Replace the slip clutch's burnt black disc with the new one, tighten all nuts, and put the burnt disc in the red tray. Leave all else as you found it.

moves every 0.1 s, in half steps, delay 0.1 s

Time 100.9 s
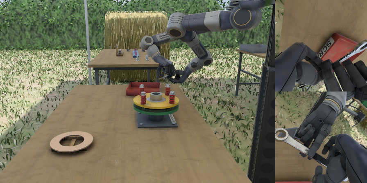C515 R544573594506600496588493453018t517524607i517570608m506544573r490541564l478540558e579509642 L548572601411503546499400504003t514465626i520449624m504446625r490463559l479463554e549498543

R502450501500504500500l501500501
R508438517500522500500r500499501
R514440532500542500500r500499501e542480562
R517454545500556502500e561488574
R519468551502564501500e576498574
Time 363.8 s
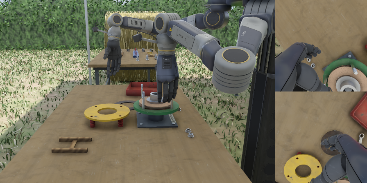C515 R463546545486561422507579560096t515488623i521606624m504606626r487606622l472604602e540505600 L522553468498577564497436577096t516511623i521395624m504394625r488393622l472396602e561523396

R503532495t500511501i500486501m500489500r500488500 L453502483507496502500t500485501i500516501m500512500r500511500e497456478
R502544493t500513501i500490500m500488500r500489500l500494503 L423504471509492502500t500488500i500513500m500512500r500511499l501510505e493452481
R502546489i500490499m500488500r500488500l501490503 L399506465511490503500t500489500i500513500m500512500r500511500l500513502e487472497
R501550485i500489500m500488500r500488500l500490503 L388508461514488505500t500488500i500513500m500512500r500512500l500512501e482492511
R502552483t499503498i500489500m500488500r500488500l500490502 L386508462514488505500t500487500i500512500m500512500r500512500l500512500e476498518
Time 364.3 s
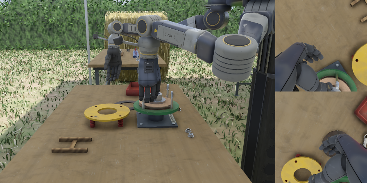C515 R463556543486561422507579560067t516504626i521585625m504587625r487587622l473591608e540510599 L502554462492571570494430571060t515490625i521418625m504413625r488411622l473415609e559514393

R504548481t499508499i500488500m500488500r500488500l500487500 L386506462512488505500t500490500i500512500m500512500r500512500l500512500e465496527
R504542481t500510500i500488500m500488500r500488500l500489500 L386508462512488505500t500491500i500511500m500512500r500512500l500513500e461504536
R504538481t500511500i500488500m500488500r500488500l500490500 L399522475512488505500t500491500i500505500m500512500r500512500l500505500
R503538479t500511500i500494500m500495500r500494500l500493500 L418544493509490504500t500498500m500501500r500510500l500504500
R505538478t500511500i500496500m500494500r500495500 L448556513505494503500t501494498i499505499m500502499
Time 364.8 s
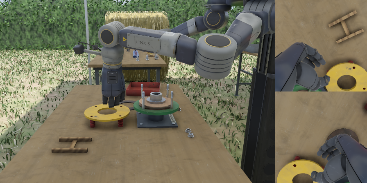C515 R463569538486561422507579560037t515516625i521566626m504568626r487568622l472573609e540516595 L471558454482562576489422561027t515475625i521434625m504432626r488431622l473431609e551515401

R505538478t500511500l500495500 L478564526t500496500i500502500m500504500
R504538481t500503499i500497499m500497499 L496564534500498502500t500493498i500503499m500504499l500501500
R503538479t500501500i500500499m500499500l500498500 L502562534t500502500i500499500m500501500e495524524
R504536481t500503500i500499500m500499500 L504562534t500498500i500501500m500501500e494520524
R504536481t501511498i500496499m500497499 L502562534t501491498i500505499m500503499
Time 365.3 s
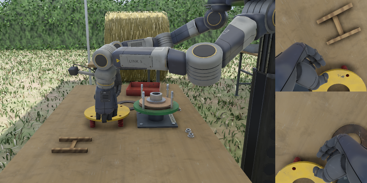C515 R463580532486561422507579560024t515525624i521563625m504564625r487565622l472567609e540521590 L466576461480561577489420560020t515470623i521436625m504434625r488435622l472433609e547521409

R504534483t500502500i500501501m499500500 L501558531t500501501i500499501m500501501
R504532483t500500501m500501500 L500550527t500499500i500500501m500501500
R503520489i500503501 L502530518t499505502i500497501
Rt500499500 L504510507
R502498500
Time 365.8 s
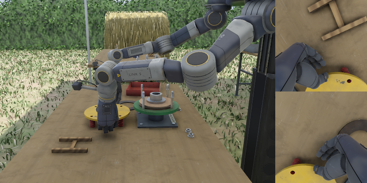C515 R464588528486561422507579560020t515529625i521564626m504564625r487565622l472567609e539525586 L466588468480561577489421560018t515469624i521437626m504436625r488435622l472433609e546527416

Lt500501500
hold
R503496487e492494494 L501498512
R505496470e488492486 L501496529
R505496462 L501496537
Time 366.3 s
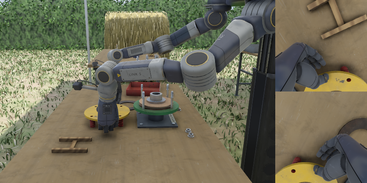C515 R464588526486561422507579561020t515529624i521564626m504564625r487565622l472567609e539524586 L466589470480561577489421560020t515471625i521436626m504436625r488435622l472433609e545527416

R505496462 L501496537
R504496474 L502498524
L502498510
hold
Rl500499500
Rt500502500i500496499m500498500r500499500 Lt500497500i500503500m500502501r500503500
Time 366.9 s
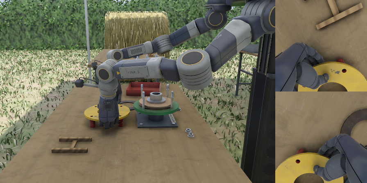C515 R464588519486561422507579561021t515529624i521565626m504564625r487565622l472568609e537524582 L465588476480561577489421560020t515471625i521436626m504436625r488435622l472432609e543527420

R502496500t500505500i500494499m500495500 L502496501t500495500i500505500m500504501r500505500
R502492500i500499500 L502492501t500495500m500505500r500505500
R501490498t500502500i500499500m500499500 L502490501t500496499i500503499m500500499r500501499
R503488497t500503499i500496499m500499499r500498499 L502488501t501492497i500506498m500501499r500503499
R504486499t501509497i499491498m500496498r500497499 L502486501t500499500i500504499m500503499r500504499l500504500
R504484499t502516494i499487496m500493497r500496499l500498500 L504484501t500503501i500503499m500501500r500502499l500502500
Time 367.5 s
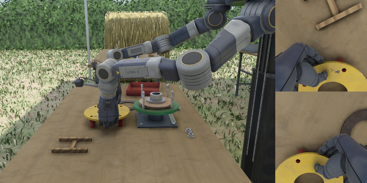C515 R464587519486561422507579561016t515534624i521565626m504564626r487566622l472568609e537524583 L465588476480561577489421560010t515463623i521438626m504438625r487437622l472432609e544527419

R504486499t502515494i499487496 L504486501t500498499i499506498m500502499r500503499e492488500
R506486499i500487495m500493497r501496499l500498500 L504484501t501490496i499508497m500503498l500502500
R504466499t501510496l501497500 L502464501500500500500t501489496i499509497m500504498l500502500
R504438499r501496499 L504438499t501490497i500510497m500504498r501504499
R504414499e488462511 L504416499t501489496i500512496m500505498r501505498l500503499
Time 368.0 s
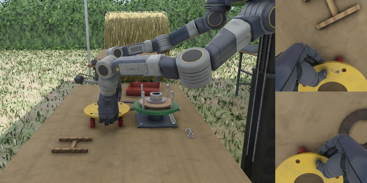C515 R464583519486561422507579561005t516542621i521562625m504562625r488564622l472567610e537523584 L465584476480561577489421560007t516460622i521438625m504438625r487437622l472432610e543525418

R504402501i499488496e486454512 L506404501
R513400501t500510496l500498499e488458511 L515400501t501491497
R525406502e496466517 L527406502i499511497r500503499
R556428503e512482534 L556428503t500492497
R587454503e528500547 L587456503l500501500
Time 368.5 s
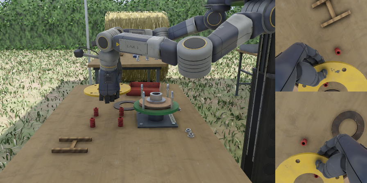C515 R466560519486561422507579560005t516542621i521562625m504561625r488563622l472566609e535513589 L468560476480560577489420560006t516460622i521438626m504439625r488438622l472433609e542516413

R608478505e539516550 L608478505t500493498i499510497
R614490505e545522549 L614492505t500494498i499509497m501503499
R613496506e545522542 L613498506t500495498e547526466
R611500506e544520539 L611498506t500496498i500508497e546524470
R602502504e542520531 L602502506i500509497e544522477
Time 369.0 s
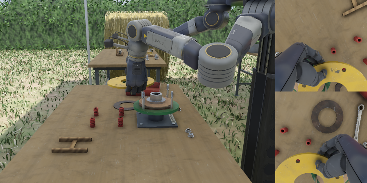C515 R494554520485561422506579560005t516542621i521562625m504561625r488563622l472566609e546517603 L495554477479560577489420560007t516460623i521438626m504439625r487438622l472432609e554521401

R594506504e539520524 L594506504t500495498e541522482
R577508504e533518519 L577508504t500492498i499510497m500504498e536520487
R560510502e526516514 L561510504t500491497i499511496e529518491
R537506501t500509497r500497499l500499500e514508507 L537506501e516510496
Re502502501 Lt500492497e502502500
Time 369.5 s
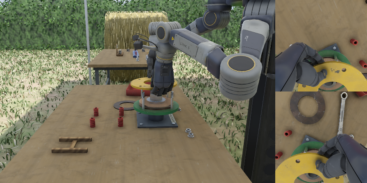C515 R516556521485561422506579560005t516542621i521562625m504561625r488563622l472566609e557522610 L518556478479560577489420559006t516460622i521438626m504439625r487438622l472432609e566527395

hold
Lt500493498i500510497
Rt500508497i499489497
R504504499500502502500t500507497 L504504501499500502500
R506514501499502504500 L504514501499500504500
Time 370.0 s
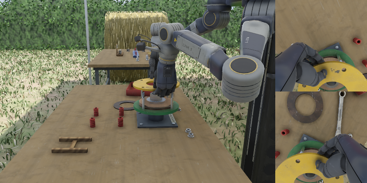C515 R518557521486561422507579560005t516542622i521562626m504561625r488563622l472566609e558522610 L519557478480560577489420559006t516460623i521438626m504439625r487438622l472432609e567528395

R506518501t500506498m501495498r500497499 L504518501t499495498i499510497l501501500
R504520499500500502500 L504518501i499509497
R502526500l501499500 L504526499t499496499i500510497
R502534500t500505498i500490497e508510498 L502536501i500510497l500501500e511512502
R504540499e508510498 L502542501498500500500t500495498e513512503
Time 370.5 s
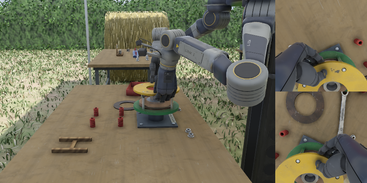C515 R518563521484560421505580560005t516542622i521562626m504561625r487563622l472566609e562526610 L519563478479560577491420559006t516460623i521438626m504439625r487438622l473432609e570531395

R504542499e509514496 L504542501e514514505
R504536499e507514496 L504534501e511512503
R504526499 L504524499e505508503
R502512500 L502512501e500504502
L502502501e497502503
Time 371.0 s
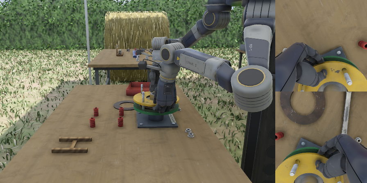C515 R518574521484560421505580560005t516541622i522562626m505561625r487563622l473566609e565530610 L519574478479560577491420560006t516460622i521438626m504439625r487438622l473432609e575535396

Le496498501
R504496499
R504500499i499491497m500496498l500499500 L502500501i499509497
Rt500502499i500496499m500498499r500499500l500499500 Lt500498499i500504499m500501499r500501500
Rt500499500i500501500m500501500r500501500l500501500 Lt500501500i500499500m500499500r500499500l500499500
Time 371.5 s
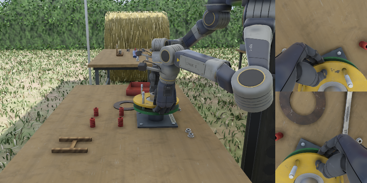C515 R518575521484560421505580560005t516541622i521562626m504561625r487563622l473566609e565530610 L519575478479560577491421560006t516460622i521438626m504439625r487438622l473432609e575535396

Rt500498500i500502500m500502500r500502500l500502500 Lt500502500i500498500m500498500r500498500l500498500
Rt500497501i500502500m500502500r500502500l500503500 Lt500503500i500498500m500497500r500497500l500497500
Rt500498500
Ri500499499
R501498506501500498500i500498499m500500499r500500499 L502500493501498498500i500501499
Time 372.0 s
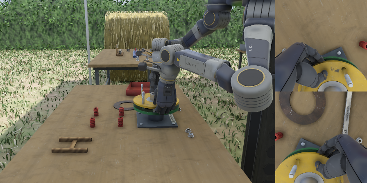C515 R518574521484560422505580560012t516539622i522567626m505565626r487566623l473569609e565530610 L519575479479561577491421560013t516463622i521434626m504436625r487434622l473429609e574535396

R499498515501500496500 L503498485501498496500m500499500l500501500
R496498528r500499499l500498500 L504498472i500501499l500503500
R499496539500500498500i500498499l500497500 L505498462i500501500l500505500
R502486543i500499500 L504484458r500501499e523484478
R502470543t499496501r500499500 L504468458t500503501m500501500l500502500e515476476
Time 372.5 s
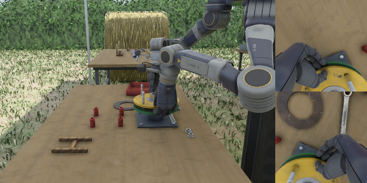C515 R518574527485560422507580560011t516539622i522565625m505565625r487566621l473568609e568529612 L520575473479561577489421560013t516463622i521435625m504435625r487434622l473431609e578535394

R499444546t499493502 L504442456t499505502e510470475
R498418550t499493502 L503418452t499506502e506462474
R501420545t499495502 L502420456e503462477
R502436534t500497501 L504436466e502470483
R501462520i499500500 L504462481
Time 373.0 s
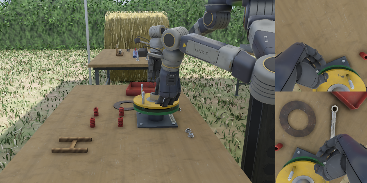C515 R517558539485561422507579560018t515531624i522564626m505565625r487565621l473567609e573521619 L520558461479561577489421560018t515469624i521435625m504436625r487435621l473433609e582526387

Rt500499500 Lt500501500
hold
hold
hold
hold
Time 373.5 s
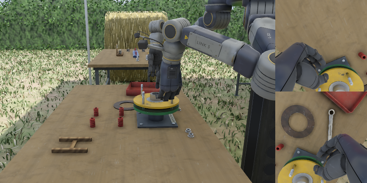C515 R517554542485560422507580560020t515529624i521564625m505565625r487565621l473567609e574518620 L520554458480561577489421560020t515470624i521435625m504436625r487435621l473433609e582524386

R502498500
R501498498 L502498500
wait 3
Lt500503501i499496501m500502499r500501500
Lt500514502i498484502m500512489r501509495l500503499
Lt500528501i496470501m501519472r502522479l504517491
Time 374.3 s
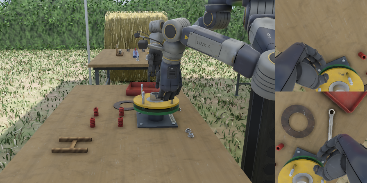C515 R517553542485560422507580560020t515529624i521564625m505565625r487565621l473567609e573518620 L520554458480561577489421560021t515471625i521434626m504436625r487435621l473433609e582524386

Lt501533499i495470499m502518461r503525458l506526475
Lt501528497i496477496m501505467r502513457l506523461
Lm501501482l501509466
Lm500501493r500498488
Lm500501495l500499493
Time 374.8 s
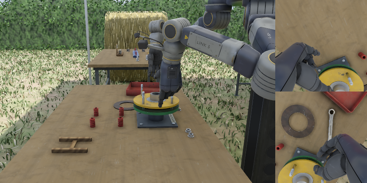C515 R517553542485560422507580560020t515529624i521564625m505565625r487565621l473567609e573518620 L520554458480561577489421560069t515510624i515396624m506456579r490461572l479463569e582524386

Lr500500497l501500495
Lm500499498r500500498l500499497
Rt500499500i500501500 Ll500500498
Rt500493502i500509502m500494496r500497499 Ll500500499
Rt500479502i498524502m500482481r501484488l502492497
